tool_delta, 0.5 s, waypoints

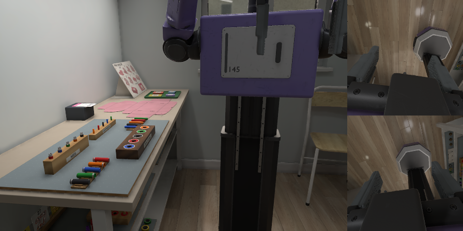R 190 5 405, 0 100 0, -96 0 28, 94. L 601 63 399, 0 100 0, -96 0 28, 94. Base. Camera 1183, -1 26 96, 100 3 0

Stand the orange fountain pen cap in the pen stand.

R501502500500500500500 L502501500500500500500 B500500396
